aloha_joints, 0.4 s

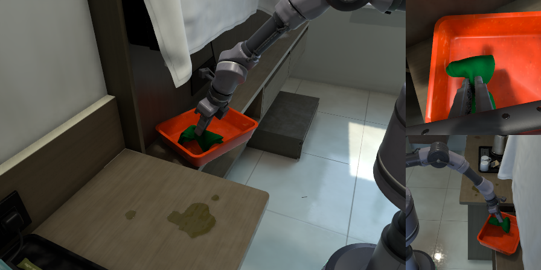R joints 83 71 67 -28 22 32, 83 -680 82, -7 -42 -90, -98 18 -1, 9. Torso joints 192. Camera 842 -285 658, -73 -37 -57, -44 90 -2
[1.445, 1.242, 1.174, -0.488, 0.377, 0.562, 0.08, 0.192]

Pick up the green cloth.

[1.419, 0.980, 1.478, -0.478, 0.342, 0.549, 0.07, 0.192]
